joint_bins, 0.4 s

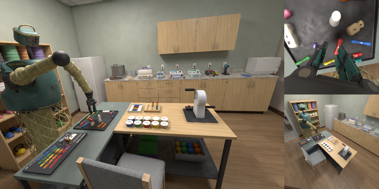R joints 111 2 41 117 91 39 -44, 525 82 103, 0 -1 -100, -53 -85 1, 33. Torso joints 760. Base. Camera 1313 -1060 712, -16 93 -33, 99 15 -6

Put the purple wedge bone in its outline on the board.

111 109 135 99 138 133 139 74 128 128 128 128
